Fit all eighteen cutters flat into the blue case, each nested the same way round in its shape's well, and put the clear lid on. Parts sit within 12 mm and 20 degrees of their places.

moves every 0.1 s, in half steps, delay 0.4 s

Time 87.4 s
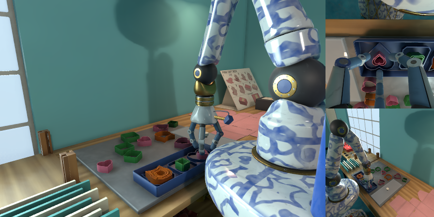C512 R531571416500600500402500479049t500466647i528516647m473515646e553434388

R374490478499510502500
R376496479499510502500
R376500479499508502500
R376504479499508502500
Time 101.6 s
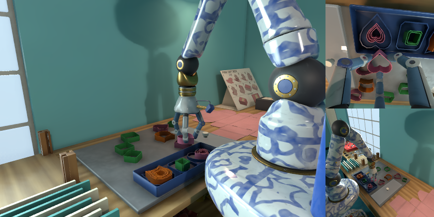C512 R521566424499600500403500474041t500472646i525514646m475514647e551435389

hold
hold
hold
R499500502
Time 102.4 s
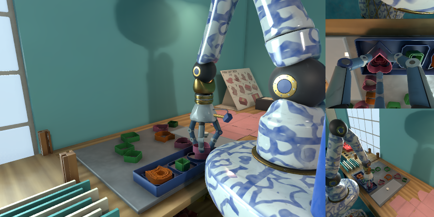C512 R531571417500600500402500480041t500472646i524514646m475514647e553434388

R500512500
R500512500
R500512500
R500510500
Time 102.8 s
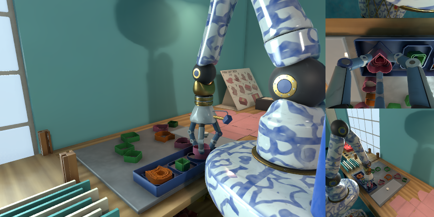C512 R532572417500600500402500480041t500472646i524514646m475514647e552435390

R500506500
R500504500
hold
hold
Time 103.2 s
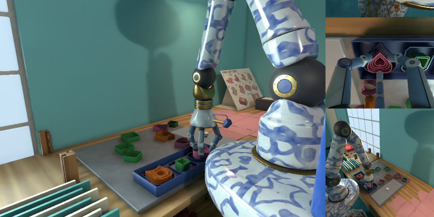C512 R531575417500600500402500480041t500472646i524514646m475514647e550437393

hold
Rt500503499i496498499m505497498
Rt500499500i499500500m501500500
Ri501500500m499500500
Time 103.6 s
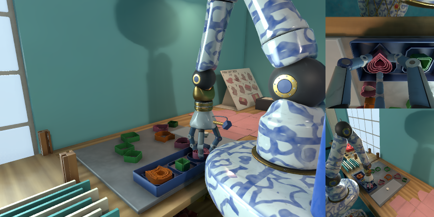C512 R531576417500600500402500480041t500472646i524514646m475514647e549437394

Rt500498500i501501500m499501500
Rt500497500i502501500m498501500
Rt500497500i502502500m497501500
Rt500494500i505503500m493503500
Rt500493500i506504500m493504500
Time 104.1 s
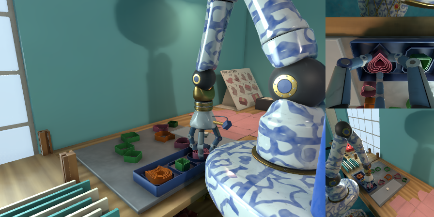C512 R531576417500600500402500480043t500471646i525515646m474515647e549437394

R500500500t500496500i507504500m492504500
Ri507503501
R500488500500498500500i502501501m495503501
R500466500i499499501
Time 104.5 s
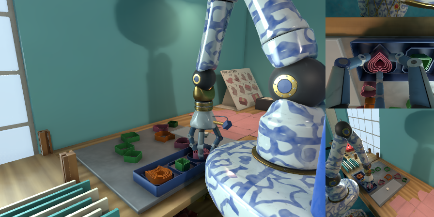C512 R532576417500600500402500480049t500466646i527516646m473516646e549437394

R500456504i497498500m501500500
R498464517m503498500
R490476551
R478482595500498500500
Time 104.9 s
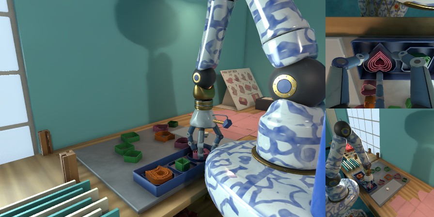C512 R531574417500600500402500479061t500463646i534520647m466520647e550437393

R473486623500496500500
R472488629m501500500
R473490628500498500500
R474492626502496501500
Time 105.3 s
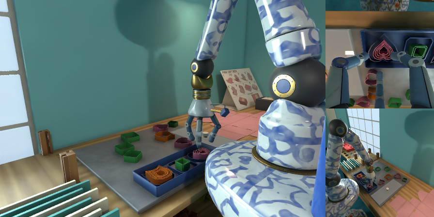C512 R530567425500600500402500479058t500463646i532518647m468518647e554434389

R474496626e479548563
R474500624502498501500
R474504626502496501500
R474506626
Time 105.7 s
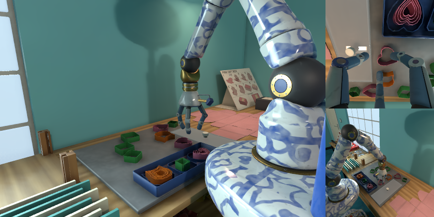C512 R524565452500600499403500477057t500463646i531518647m469518647e552441402

R474510626504496500500
R473512628
R474514617502498501500
R478514599502498501500
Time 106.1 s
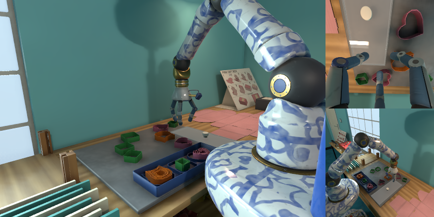C512 R519565475500600499403500475057t500463646i531518647m469518647e548453417

R484514570
R490518542
R494516520
hold
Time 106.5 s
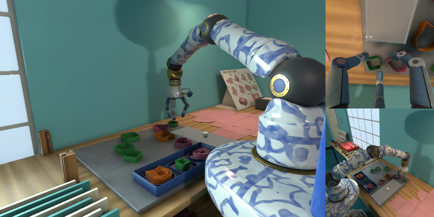C512 R513567504500600498404500472057t500463646i531518647m469518647e544475432

R499502502
hold
hold
R501516498t500499501i501501500m499501500
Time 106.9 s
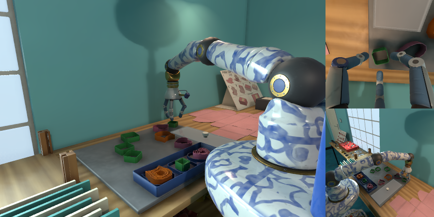C512 R511570512500600499404500472057t500463646i531518647m469518647e542492438

R501534498
R500540500t500499500
R500532500m499500500
R500518500
hold
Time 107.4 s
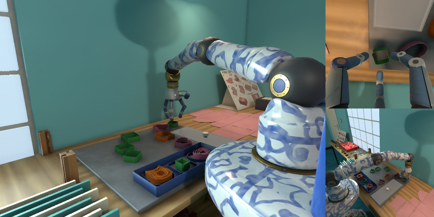C512 R511571512500600500404500472057t500463646i531518647m469518647e542492438

hold
hold
Rt500504500i496497500m505497500
hold
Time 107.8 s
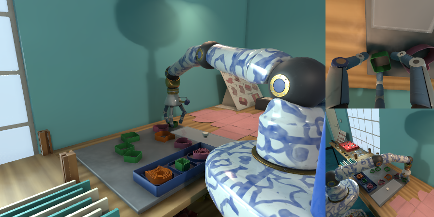C512 R511579512500600500404500472059t500462646i532519647m468519647e541496439

Rt500504500i496497500
Rt500504500i496498500m504498500
Rt500504500
Ri496498499m505497499
Rt500505498i492495497m509495497
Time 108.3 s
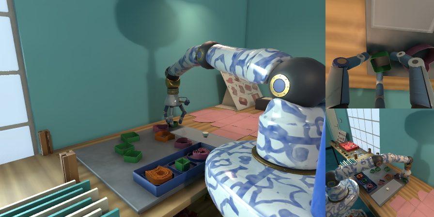C512 R511579512500600500404500472053t500465646i530517647m471517647e541496439

Rt500506498i490494496m510494496
hold
Rt500507498
Rm508495497
hold
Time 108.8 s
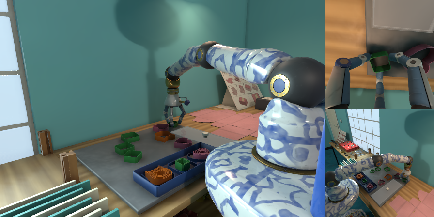C512 R511579512500600500404500472047t500468647i527515647m474515647e541496439

hold
R501476498
R499454497
R499446488
R501454471500502500500
R501466433500506500500
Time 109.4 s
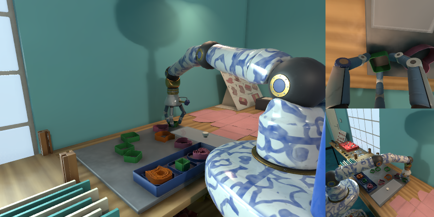C512 R511579512500600500404500472046t500468646i527515646m474515646e541496439

R501478397500508500500
R502486377500510500500
R502488373498510499500
R501490370496510498500
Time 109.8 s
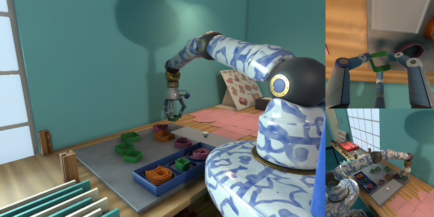C512 R511570510500600500404500472046t500468646i526515646m474515646e542485436

R501492370496510498500
R501496372498510499500
R501498372497510501500i492495498m508494497
R501500372497512501500
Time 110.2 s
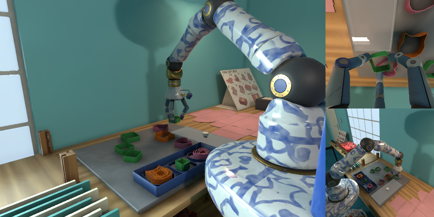C512 R511566488500600501402500478046t500468646i526515646m474515646e544460422

R501502372498512499500
R501506370496510498500
R501508370496510498500
R501510372498510499500
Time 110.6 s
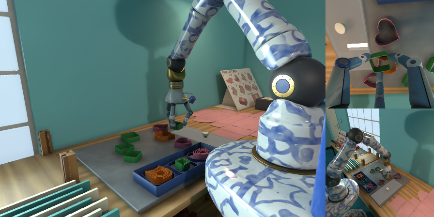C512 R512564457500600501401500487046t500468646i526515646m474515646e545446406

R498512373498510499500
R499512385497510501500
R500510403497508501500
R500516435498506499500
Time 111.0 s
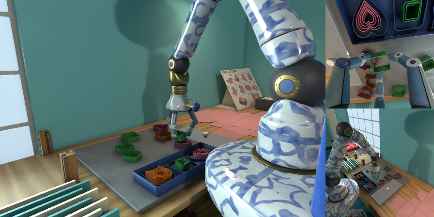C512 R512565430500600501400500495046t500468646i526515646m474515646e546438392

R499524466
R498520486
R500508496497500501500
hold
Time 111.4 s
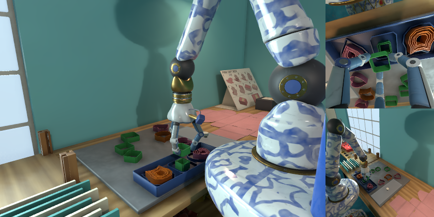C512 R513568406500600501400500502046t500468646i526515646m474515646e546434381

hold
R499498502500498500500i493494497
hold
R499506502500498500500
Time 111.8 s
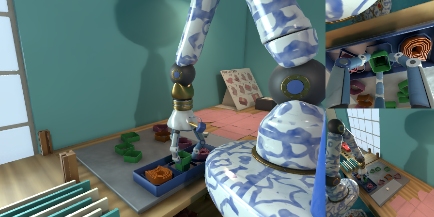C512 R513571401500600500400500504046t500468646i526515646m474515646e543435381

R499514502
R500516500
R500514500500502500500
R500512500500504500500
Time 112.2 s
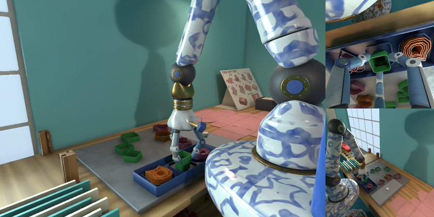C512 R513571401500600500400500503046t500467646i526514646m474515646e543435381

R500510500500504500500
R500510500
R500506500
R500502500m507494497
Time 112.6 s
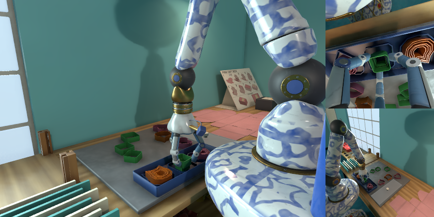C512 R513574401500600500400500503046t500467646i526514646m474515646e541437383

hold
hold
hold
Rt500504499i496497499m503497499
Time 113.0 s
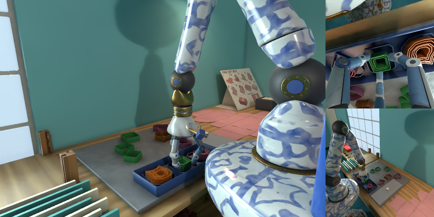C512 R512576401500600500400500505046t500467646i526514646m474515646e539438385

Rt500501500i500500501m501500500
Rt500499500i501501500m499501500
Rt500498500i501501500m499501500
Rt500498500i502501499m498501500
Rt500497500i502501500m498501500
Ri504502500m496502500
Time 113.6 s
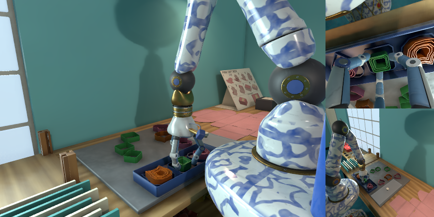C512 R513576401500600500400500505048t500466647i527515647m473515646e539438385

Rt500499500i503502500m496502500
hold
Ri501501500
R500488500m498501500
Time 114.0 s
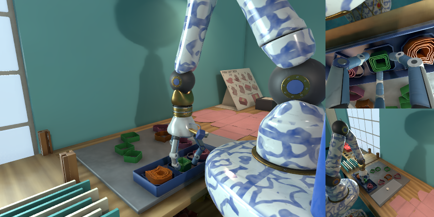C512 R512576401500600500400500505053t500463647i529516646m471516647e539438385

R500466500
R496456503500502500500
R486464506500506500500
R460476517500514500500e492500489
